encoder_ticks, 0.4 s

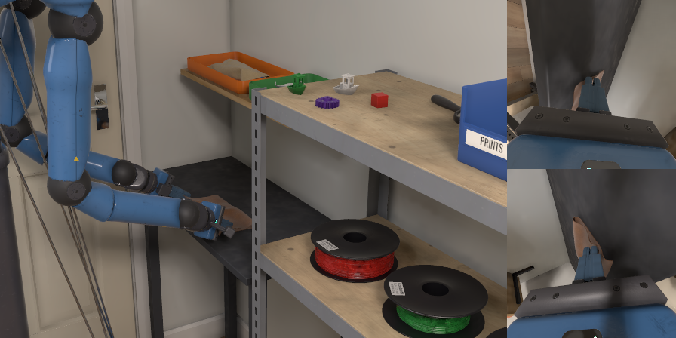R joints -2 -13 83 63 -27 -165, 484 -112 24, 75 43 -50, -43 -25 -87, 0. L joints -22 -17 86 -60 -22 -20, 473 136 25, 87 0 -50, 50 1 87, 2. Torso joints 737. Base. Camera -367 -1725 899, 47 81 -36, 86 -50 0
2028,1895,2997,2766,1737,168,0,1799,1858,3029,1365,1796,1819,2,737,0,0,2048

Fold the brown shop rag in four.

2028,1895,2997,2767,1737,168,17,1800,1858,3028,1364,1797,1819,19,737,0,0,2048
